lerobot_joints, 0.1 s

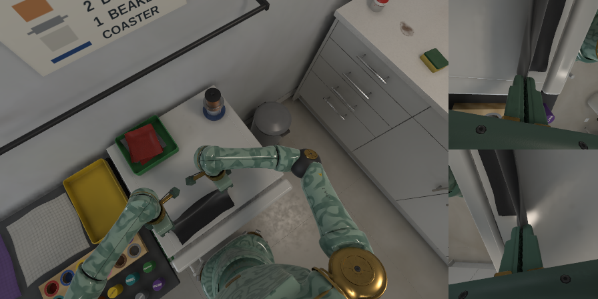R joints 66 31 -65 98 133 -140 27, 420 -147 942, -27 -1 -96, 96 0 -27, 2. L joints 77 22 -81 93 129 -121 22, 417 75 944, -27 0 -96, -96 0 27, 2. Torso joints 354. Base. Camera 307 -72 1795, 25 -18 -95, -58 -82 0
{"right_j1.pos": 65.8, "right_j2.pos": 30.6, "right_j3.pos": -65.2, "right_j4.pos": 98.2, "right_j5.pos": 133.1, "right_j6.pos": -140.0, "right_j7.pos": 27.2, "right_grip.pos": 2, "left_j1.pos": 77.1, "left_j2.pos": 22.4, "left_j3.pos": -80.8, "left_j4.pos": 92.9, "left_j5.pos": 129.2, "left_j6.pos": -121.4, "left_j7.pos": 21.7, "left_grip.pos": 2, "t1.pos": 353.6, "forward.pos": 0.0, "left.pos": 0.0, "turn_left.pos": 0.0}

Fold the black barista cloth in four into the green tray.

{"right_j1.pos": 66.3, "right_j2.pos": 26.6, "right_j3.pos": -66.4, "right_j4.pos": 85.8, "right_j5.pos": 132.7, "right_j6.pos": -139.6, "right_j7.pos": 19.4, "right_grip.pos": 0, "left_j1.pos": 75.5, "left_j2.pos": 18.2, "left_j3.pos": -80.3, "left_j4.pos": 80.1, "left_j5.pos": 130.9, "left_j6.pos": -123.3, "left_j7.pos": 14.4, "left_grip.pos": 0, "t1.pos": 353.9, "forward.pos": 0.0, "left.pos": 0.1, "turn_left.pos": 0.0}
